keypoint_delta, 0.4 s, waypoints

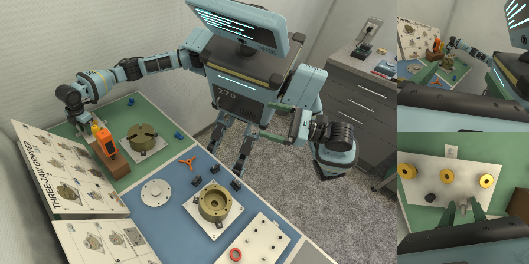R -492 737 665, 0 100 0, 89 0 -46, 36. L 249 446 481, -92 7 39, 36 -23 90, 110. Base. Camera 771, 4 73 68, 100 -5 0

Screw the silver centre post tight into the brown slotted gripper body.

R500500500532501484468500517 L500500500 B500500500
